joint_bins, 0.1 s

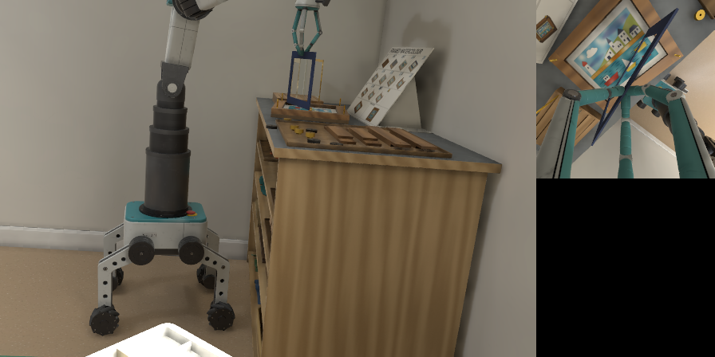R joints 126 45 -104 111 -68 90 61, 441 -123 1017, 0 0 -100, -100 -4 0, 0, tips 0 -8 199, 5 3 199, -5 3 199. Torso joints 271. Base. Camera -105 -1951 1016, 24 94 -23, 97 -22 8

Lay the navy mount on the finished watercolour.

128 128 127 129 128 127 131 12 128 128 128 128 128 128 128 128 128 128 128 128 128
